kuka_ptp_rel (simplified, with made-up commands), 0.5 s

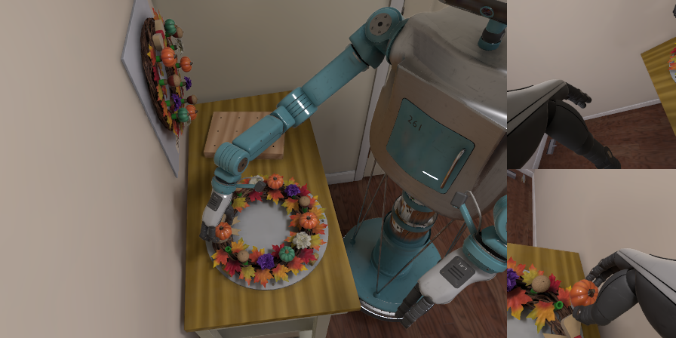R joints 50 19 -31 69 33 -67 4, 629 -199 171, 0 0 -100, 96 29 0, 45, tips 15 16 124, 22 76 125, 4 77 125. L joints 120 67 -108 134 67 -73 72, 422 250 357, 0 0 -100, -100 0 0, 96, tips 15 12 123, 21 -106 124, 4 -106 125. Torso joints 404. Base. Camera 743 291 1046, -27 -55 -79, -83 55 -10

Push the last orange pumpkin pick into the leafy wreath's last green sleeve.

R: PTP_REL {A1 0.26, A2 -0.81, A3 -0.33, A4 -1.83, A5 -0.32, A6 1.05, A7 -0.39}
R: GRIP(30.2)
L: PTP_REL {A1 -0.03, A2 0.05, A3 -0.02, A4 -0.06, A5 0.00, A6 0.06, A7 -0.09}
